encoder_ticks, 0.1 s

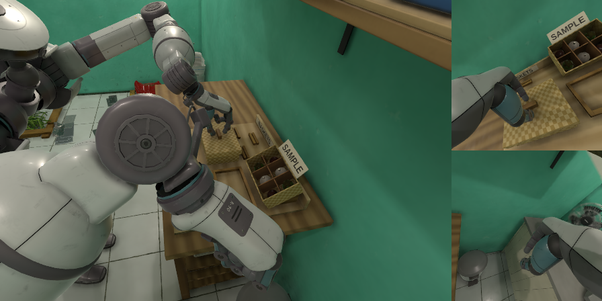R joints 144 70 -79 96 -111 95 -129, 756 -525 274, 0 0 -100, 86 -50 0, 4, tips 21 40 153, 24 76 154, 9 54 93. L joints 147 34 -103 115 64 -86 99, 746 43 97, 6 0 -100, -96 -29 -6, 13, tips 21 -35 153, 23 -82 155, 9 -54 89. Torso joints 279. Base. Camera 707 -678 649, 7 74 -67, 100 -5 6
3683,2841,1153,3142,782,3130,577,4,21,40,153,24,76,154,9,54,93,3716,2440,880,3360,2782,1068,3178,13,21,-35,153,23,-82,155,9,-54,89,279,0,0,2048

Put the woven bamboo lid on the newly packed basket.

3682,2841,1153,3143,782,3129,578,4,22,40,153,24,76,154,9,54,93,3720,2439,878,3359,2786,1069,3177,13,21,-35,153,23,-82,155,9,-55,92,279,0,0,2048
